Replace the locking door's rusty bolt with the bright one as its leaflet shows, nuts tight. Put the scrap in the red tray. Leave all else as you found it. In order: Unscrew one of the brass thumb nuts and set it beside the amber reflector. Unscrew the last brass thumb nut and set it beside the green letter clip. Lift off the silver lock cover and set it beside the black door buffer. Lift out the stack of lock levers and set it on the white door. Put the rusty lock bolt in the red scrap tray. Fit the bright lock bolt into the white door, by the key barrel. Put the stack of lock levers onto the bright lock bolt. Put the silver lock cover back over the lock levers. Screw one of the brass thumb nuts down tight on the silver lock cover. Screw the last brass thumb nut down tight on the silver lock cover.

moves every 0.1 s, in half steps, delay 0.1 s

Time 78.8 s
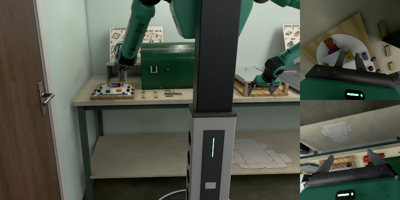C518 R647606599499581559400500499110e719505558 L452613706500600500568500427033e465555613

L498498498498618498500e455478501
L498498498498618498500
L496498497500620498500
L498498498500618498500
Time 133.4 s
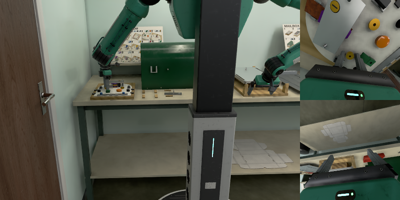C518 R646606599499581559400500499110e719505558 L426622688499600500541500409035e440549597

hold
hold
L500486498
L500470498
L502446500e480484496
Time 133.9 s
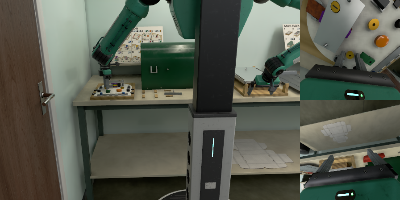C518 R646606599499581559400500499110e719505558 L426619688500600500541500409035e439549596

L506434503500502500509
L510444510500508500500
L515466519500514500516
L524484533500522498500
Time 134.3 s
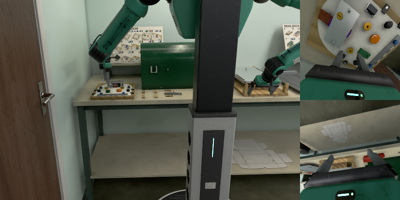C518 R646606598499581559400500499110e719505558 L427609689499600500538501407054e436546596

L534496543498530500510
L541506553500536500500
L542510557500540500503
L536512548500534500500
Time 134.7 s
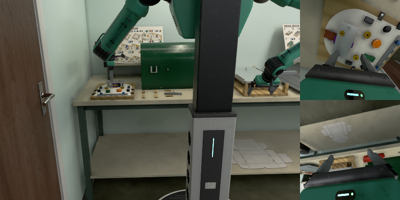C518 R646606599499581559400500499110e719505558 L435609699500600500516500401074e439545605

L526508534500524500500
L513504515500512500500
hold
hold
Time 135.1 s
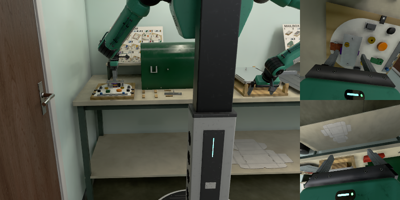C518 R647606599499581559400500499110e719505558 L439611706500600499501499400073e445543614

hold
L498512498502500500500
L498526500
L498522498
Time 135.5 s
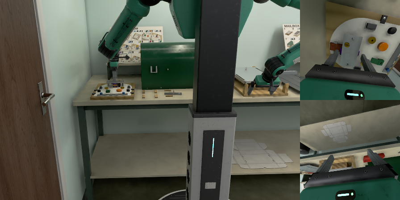C518 R647606598499581559400500499110e719505558 L439612705500600500501500400073e445544613

L498508498
hold
L500498498
L500498498500500498471
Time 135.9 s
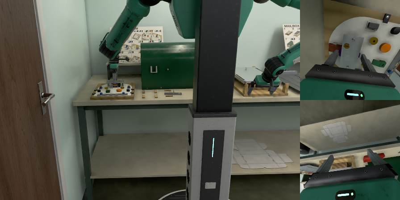C518 R647606599499581559400500499110e719505558 L439615706500600500501500400073e446544614

hold
hold
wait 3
L500490498
L500480498
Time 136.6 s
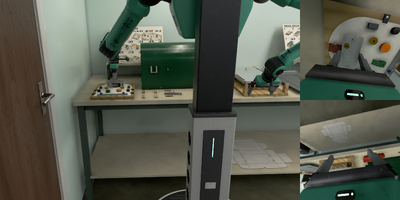C518 R647606599499581559400500499110e719505558 L439615706500600500501500400057e446544614

L500470498
L497466495500504500500
L487468485500520500500
L475474473500542500500
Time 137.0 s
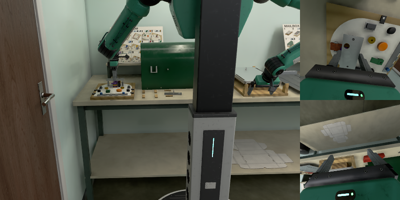C518 R647606599499581559400500499110e719505558 L439610706500600500500500400057e444543613

L459486457500574500500
L449498447500598500500e441474456
L442512440500612500500e440470452
L441520438498614500500e446470453
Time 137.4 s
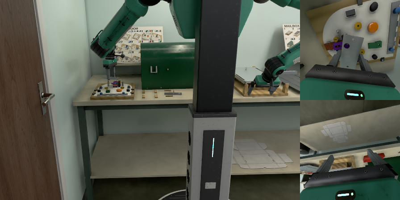C518 R647606599499581559400500499110e719505558 L431607698500600500453500412057e434540605

L442528440498612498500
L446532443498604500500
L458526455500582500500
L472520468500558500500
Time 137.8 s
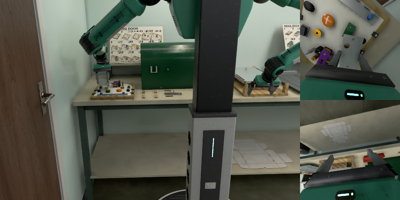C518 R646606598499581559400500499110e719505558 L420613686500600500404500472057e425535596

L485508483500530500500
L495502493500512500500
hold
hold
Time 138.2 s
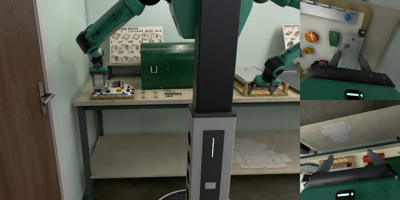C518 R646606599499581559400500499110e719505558 L415616682500600500400500500057e422533593

hold
hold
L503508496
L503518496
L502516498
